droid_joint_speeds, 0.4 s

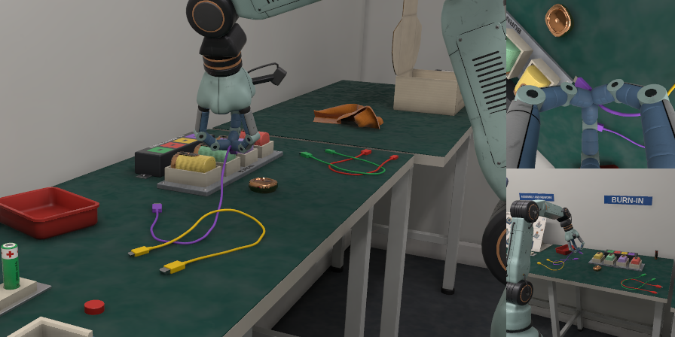R joints 0 1 95 -23 69 -94, 471 -94 107, 6 -36 -93, -19 91 -37, 0, tips 0 -5 132, 8 4 133, -8 3 133. Torso joints 27. Base. Camera -41 950 381, 40 -88 -26, -91 -42 3

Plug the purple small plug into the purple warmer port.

[0.44, 0.10, -0.19, 0.48, 0.22, -0.02, 0.89, 0.000, 0.005, -0.004, -0.004, -0.004, -0.007, 0.006, -0.003, -0.007, 0.000, 0.000, 0.000, 0.000]
